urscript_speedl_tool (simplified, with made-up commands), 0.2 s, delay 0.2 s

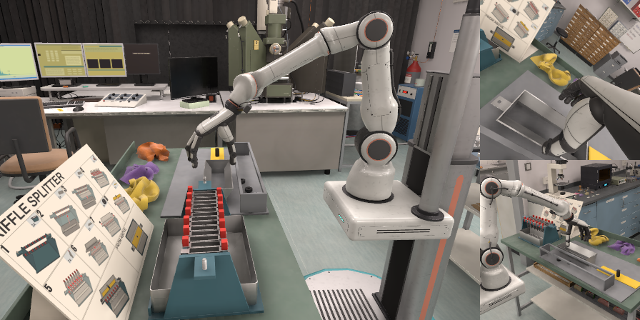R -93 390 1042, 4 100 0, -100 4 -8, 114, tips 21 -2 177, 30 134 178, 6 134 178, -18 135 173, -39 136 151. Base. Camera 509, 0 35 94, 100 -1 0

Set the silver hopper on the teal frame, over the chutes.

speedl(in_tool([-0.001, -0.001, 0.004, 0.02, 0.01, -0.02]), a=5)
rq_move(42)
set_thumb([0.000, 0.000, 0.000])
set_index([0.000, 0.000, 0.000])
set_middle([0.000, 0.000, 0.000])
set_ring([0.000, 0.000, 0.000])
set_little([0.000, 0.000, 0.000])
set_base([0.000, 0.000, 0.00])
